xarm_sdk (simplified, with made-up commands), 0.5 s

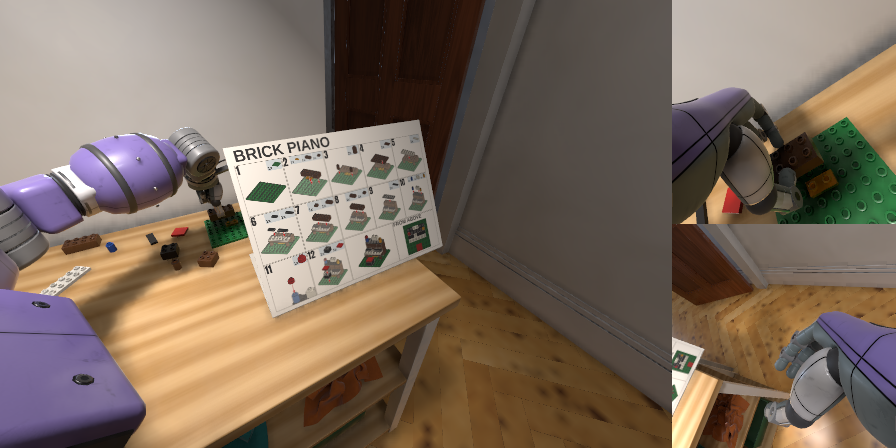R 508 -315 270, -14 81 -56, 85 -19 -48, 37, tips 15 21 124, 24 73 125, 6 72 125, -10 40 66. L 491 634 38, 0 -1 -100, -41 -91 1, 16, tips 17 -25 107, 18 -67 108, 6 -45 63, -10 -43 56. Base. Head 35 35. Camera 202 50 398, 67 47 -57, 57 -82 0
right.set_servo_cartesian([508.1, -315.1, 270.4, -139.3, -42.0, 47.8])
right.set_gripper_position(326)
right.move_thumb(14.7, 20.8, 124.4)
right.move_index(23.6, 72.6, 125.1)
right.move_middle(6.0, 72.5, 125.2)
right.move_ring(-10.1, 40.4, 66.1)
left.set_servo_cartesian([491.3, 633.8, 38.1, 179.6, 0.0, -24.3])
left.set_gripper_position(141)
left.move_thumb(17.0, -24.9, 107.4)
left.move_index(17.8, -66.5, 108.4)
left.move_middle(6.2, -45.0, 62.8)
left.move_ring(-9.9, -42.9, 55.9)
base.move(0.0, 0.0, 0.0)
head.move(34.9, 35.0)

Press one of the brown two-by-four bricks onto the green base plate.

right.set_servo_cartesian([507.6, -315.1, 270.7, -139.3, -42.1, 47.8])
right.move_thumb(14.5, 20.3, 124.2)
right.move_index(24.1, 71.9, 125.6)
right.move_middle(6.5, 72.5, 125.0)
right.move_ring(-10.1, 40.4, 66.2)
left.set_servo_cartesian([491.4, 632.8, 28.8, 179.8, 0.0, -24.1])
left.set_gripper_position(4)
left.move_thumb(17.1, -34.8, 103.2)
left.move_index(19.4, -55.8, 103.8)
left.move_middle(6.2, -45.4, 62.3)
left.move_ring(-9.9, -43.4, 56.0)
base.move(0.0, -0.1, 0.0)
head.move(34.7, 35.0)
